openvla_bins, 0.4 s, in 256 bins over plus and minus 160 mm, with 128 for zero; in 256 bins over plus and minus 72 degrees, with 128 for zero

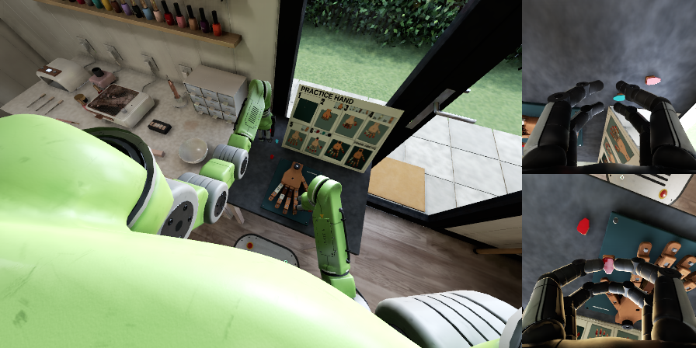R 202 131 724, 10 32 94, -99 -1 11, 11, tips 19 -13 130, 18 13 131, -18 5 131, -18 -7 131. L 36 -186 872, 17 49 86, 27 -86 44, 17, tips 18 17 145, 18 -16 145, -18 -15 145, -18 15 145. Base. Camera 759, 0 -44 -90

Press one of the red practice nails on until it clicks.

96 133 124 128 91 55 0 128 128 128 128 128 128 128 128 128 128 128 128 130 90 153 129 98 51 51 128 130 129 128 125 130 128 125 130 128 131 130 128 128 128
